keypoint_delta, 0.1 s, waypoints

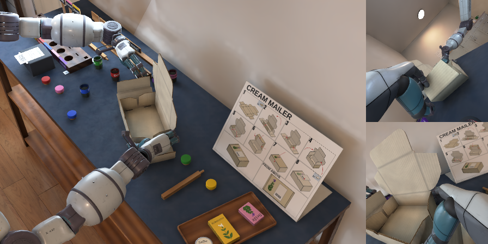R -125 1290 1183, -27 61 74, 94 0 34, 119, tips 21 -31 142, 30 144 144, 7 138 151. L -189 1236 1495, 55 69 -47, -23 66 71, 49, tips 22 -23 153, 30 -93 155, 6 -93 154. Base. Camera 1324, 0 71 70, 100 0 0

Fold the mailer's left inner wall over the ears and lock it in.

R499499499501502501502499500t499501501i500498501m500498500 L508496475499504507501500499t500500500i500500500m500500500 B500500500
